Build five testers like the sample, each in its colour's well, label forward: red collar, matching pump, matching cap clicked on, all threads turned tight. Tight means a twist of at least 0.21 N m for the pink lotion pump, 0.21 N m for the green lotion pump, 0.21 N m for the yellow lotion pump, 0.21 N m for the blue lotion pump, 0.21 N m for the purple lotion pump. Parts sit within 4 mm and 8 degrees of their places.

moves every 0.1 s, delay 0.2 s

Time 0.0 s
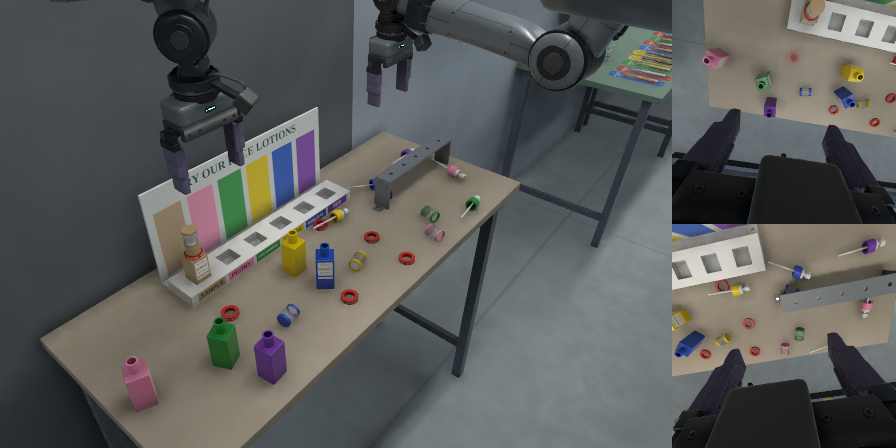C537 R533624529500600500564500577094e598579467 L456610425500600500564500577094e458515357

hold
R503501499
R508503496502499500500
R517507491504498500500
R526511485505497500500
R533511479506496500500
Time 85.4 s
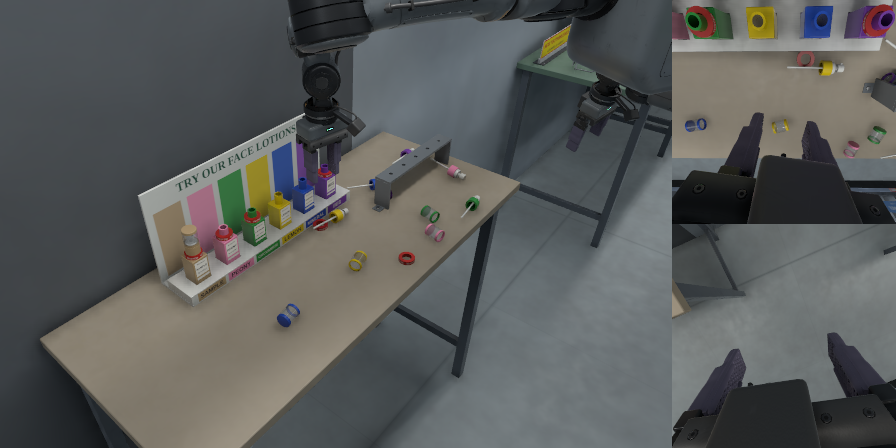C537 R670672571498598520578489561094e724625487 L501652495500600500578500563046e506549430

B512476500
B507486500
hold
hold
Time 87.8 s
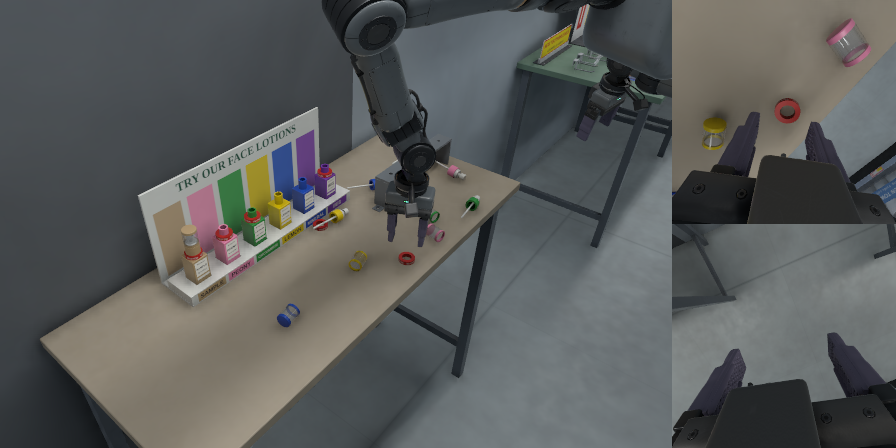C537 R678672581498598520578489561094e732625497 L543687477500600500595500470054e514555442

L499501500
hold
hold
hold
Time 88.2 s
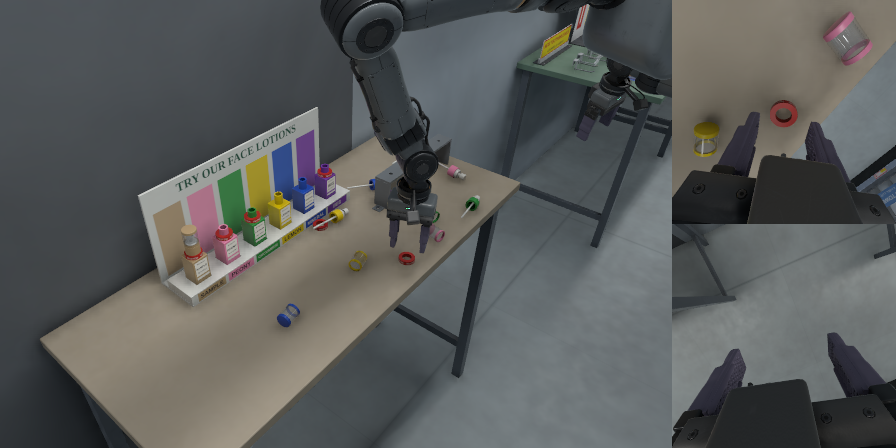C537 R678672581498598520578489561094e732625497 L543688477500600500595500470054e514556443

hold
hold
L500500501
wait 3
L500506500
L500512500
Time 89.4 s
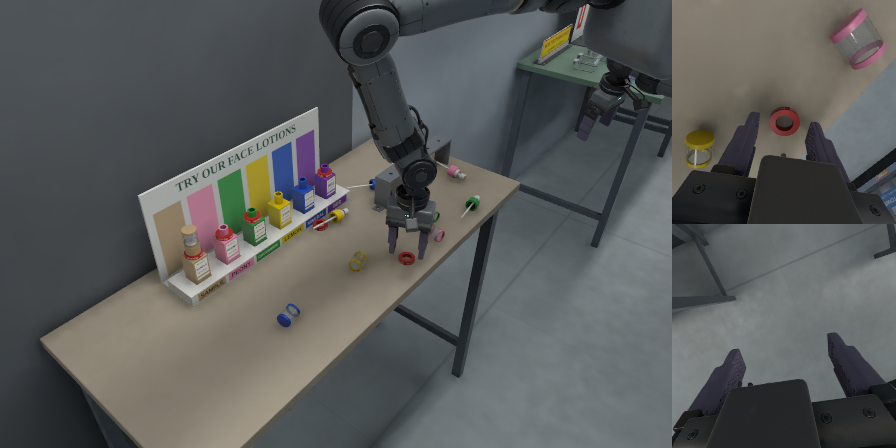C537 R678672581498598520578489561094e732625497 L543695477500600499595500470054e512561448

L500504500
hold
L500500500
L500500500500500500490
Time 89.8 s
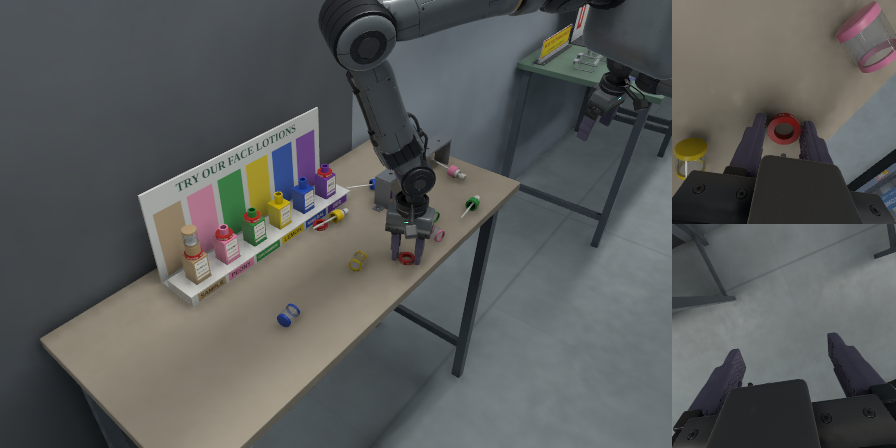C537 R678672581498598520578489561094e732625497 L543697477500600499595500470035e512563450

L500500500500500500490
L500500500500500500490
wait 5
L500493500
L498486501
L487479504
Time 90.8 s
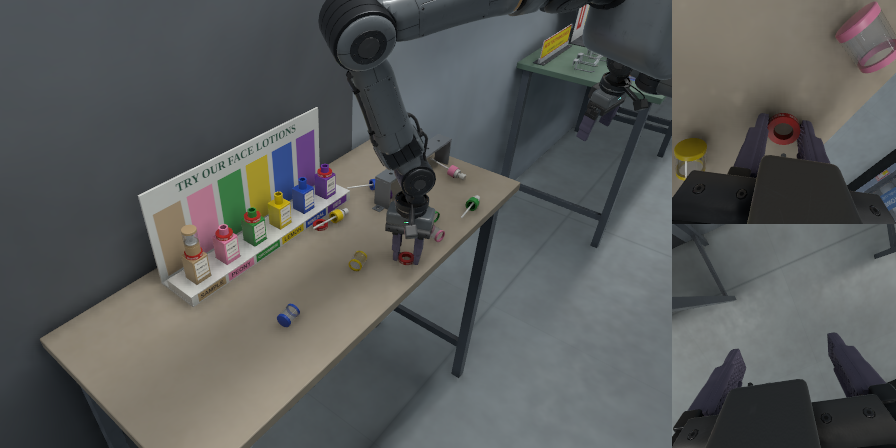C537 R678672581498598520578489561094e732625497 L543696477500600499595500470035e512562449

L474475509
L464477513
L458482515
L455485516
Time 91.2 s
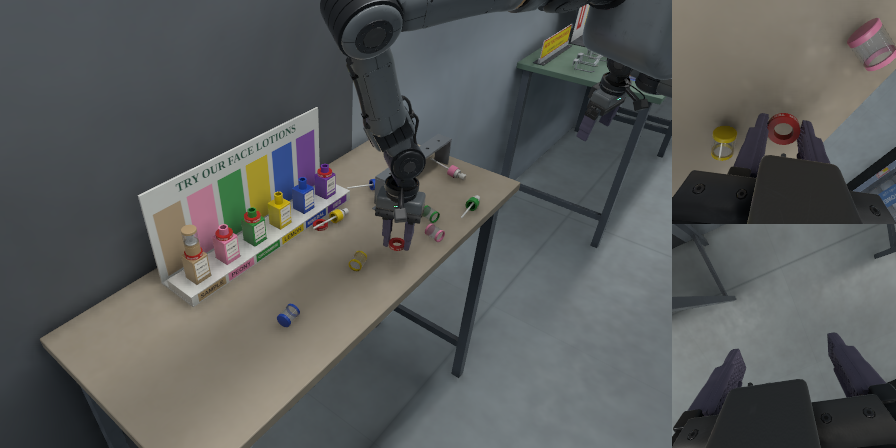C537 R678672581498598520578489561094e732625497 L533686481500600500595500470035e514554442

L455485516
L455485516
L455485516
L455485516
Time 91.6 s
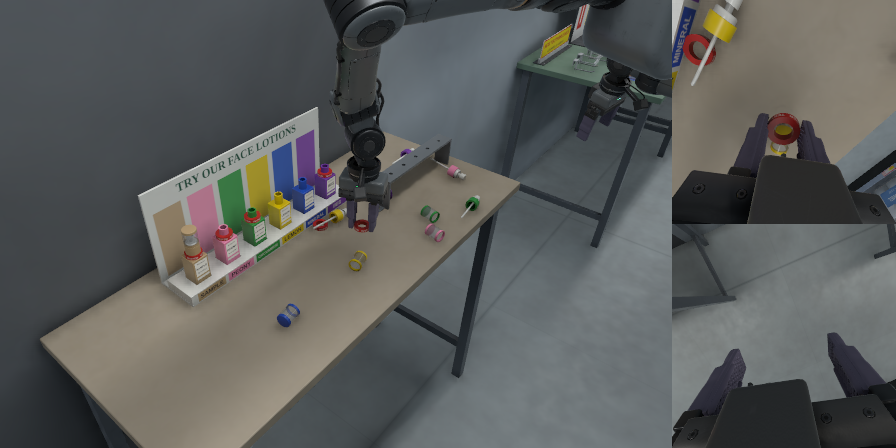C537 R678672581498598520578489561094e732625497 L513680488500600499595500470035e514552441

L455485516
L455485516
L455485516
L456485516
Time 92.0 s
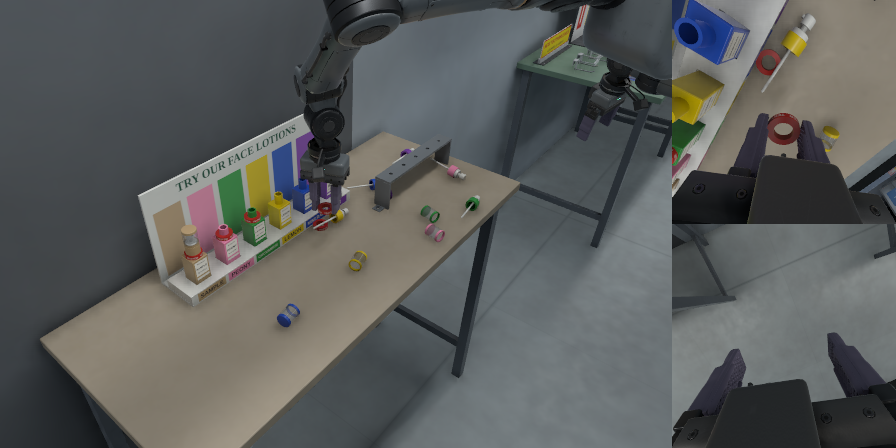C537 R678672581498598520578489561094e732625497 L493673494500600499595499470035e513552444

L458486515
L464491512
L472498509
L484505506
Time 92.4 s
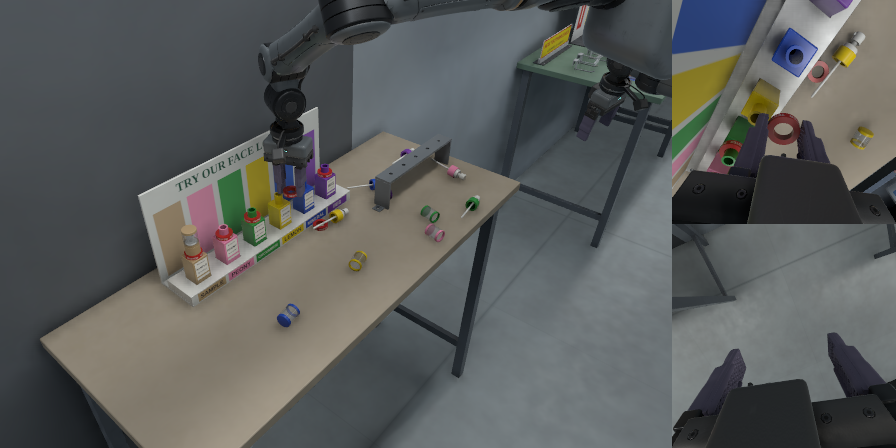C537 R678672581498598520578489561094e732625497 L475667501501600499595499470035e511555452

L495508502
L500506500
hold
hold
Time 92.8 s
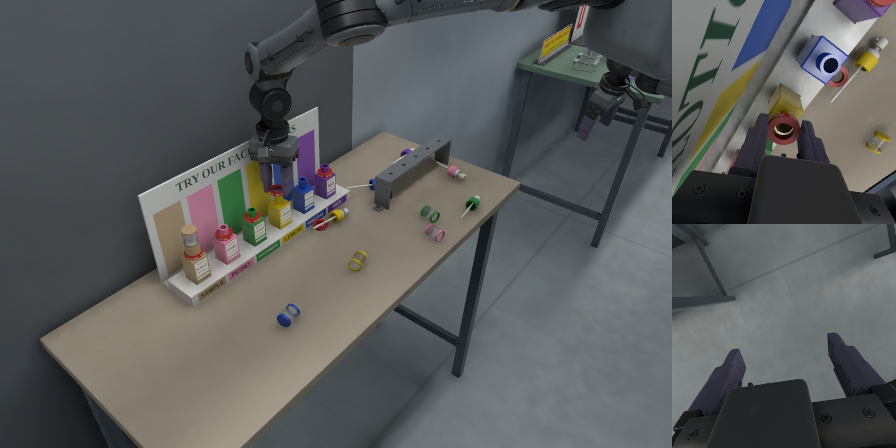C537 R678672581498598520578489561094e732625497 L471669502500600499595500470035e510557456

L500500499
hold
L500501499
hold
hold
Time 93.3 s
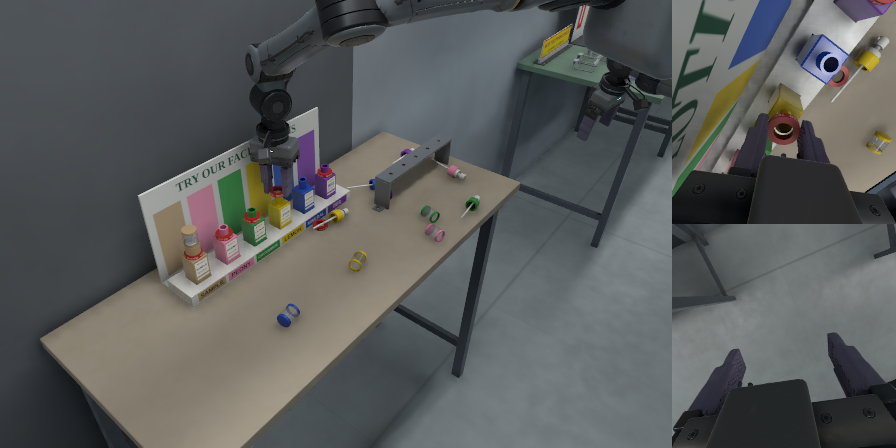C537 R678672581498598520578489561094e732625497 L471670502500600499595500470035e510557456

hold
L501502500
L501505499
hold
L500501500
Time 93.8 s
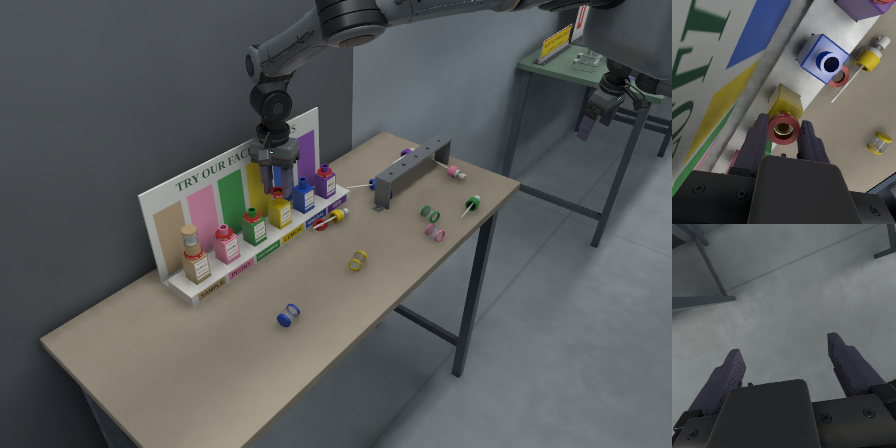C537 R678672581498598520578489561094e732625497 L471671502500600499595500470035e510558456

hold
hold
L500504500
L499508500
L499510500
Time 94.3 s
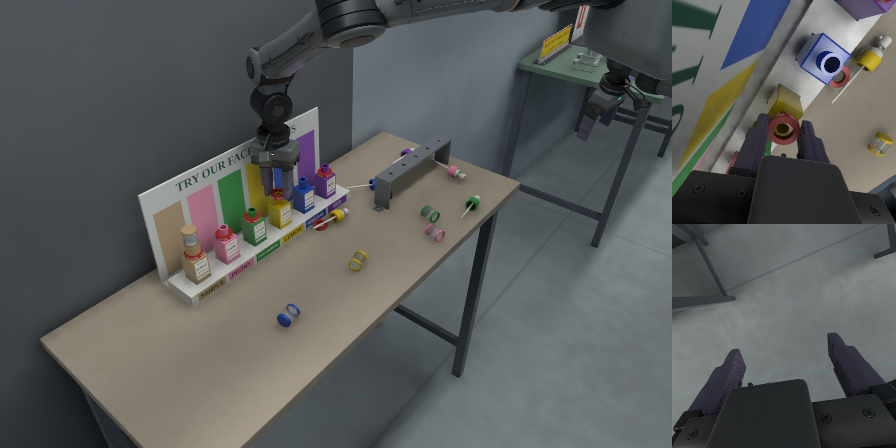C537 R678672581498598520578489561094e732625497 L471672502500600499595500470035e510558457

L500509501e498501508
L501506500e499501504
L500502501500500500511e500499502
Le500500501
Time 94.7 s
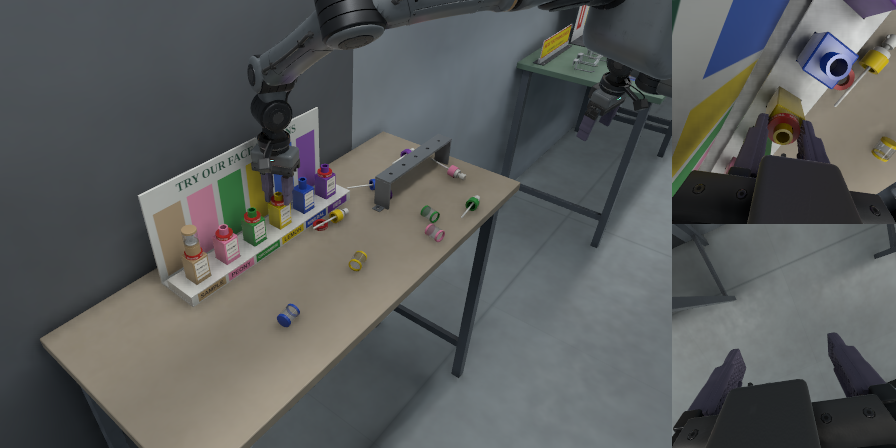C537 R678672581498598520578489561094e732625497 L471675502500600500595500470035e510559459

L499500501
hold
hold
hold
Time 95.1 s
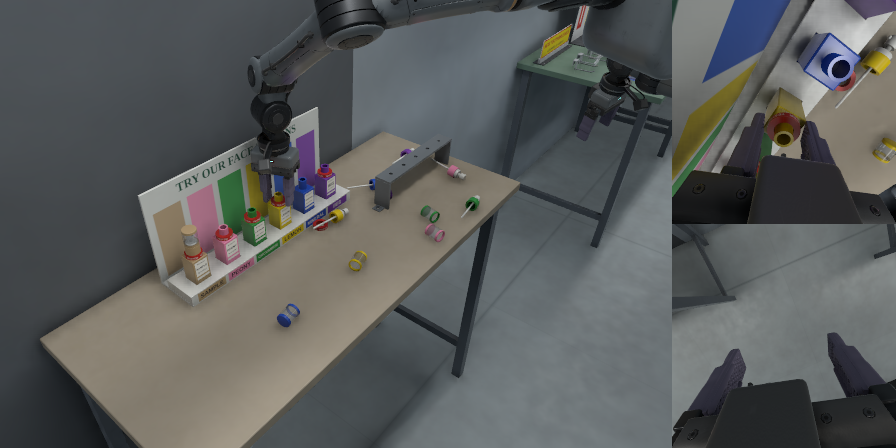C537 R678672581498598520578489561094e732625497 L471676502500600499595499470046e509559460

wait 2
L500493500
L503486501500500500490
L513481504500502502500
L526480509499504504500
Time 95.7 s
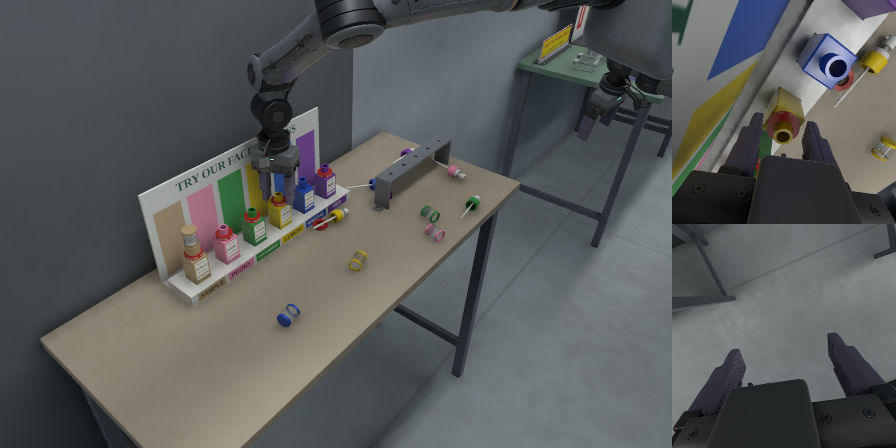C537 R678672581498598520578489561094e732625497 L472673502500600499595500470046e510558458

L537487514497507506500
L543496516495511508500
L545500517494513510500
L545501516494512510500
